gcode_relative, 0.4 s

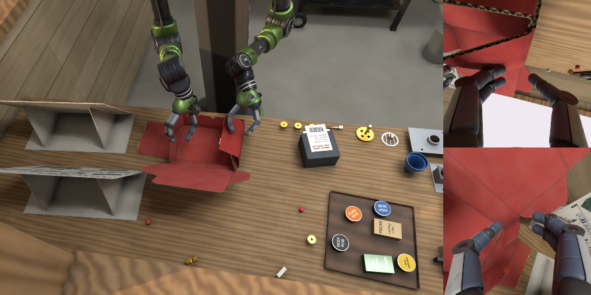R 580 -92 148, 69 -16 -71, 45 -67 59, 50, tips 0 -34 146, 12 33 146, -12 33 147. L 518 116 116, 84 -23 -49, 18 97 -14, 37, tips 0 27 146, 12 -27 147, -12 -27 147. Base. Camera 1144 141 1057, -50 -8 -86, -8 100 -4

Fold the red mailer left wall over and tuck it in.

T1 G91 G1 X-2.1 Y-9.6 Z-18.9 A5.5 B11.8 C-17.2 S50.0
T2 G91 G1 X0.0 Y0.0 Z0.0 A0.0 B0.0 C0.0 S37.6
